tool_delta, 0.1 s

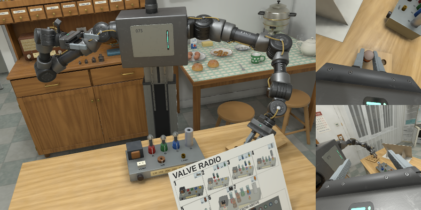R -325 389 1185, 96 7 -27, -27 2 -96, 110. L 344 838 949, -61 71 -35, -50 0 86, 24. Base. Camera 912, -4 53 85, 100 7 0

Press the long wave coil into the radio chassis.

R500500500 L511500489500500500490 B500500500
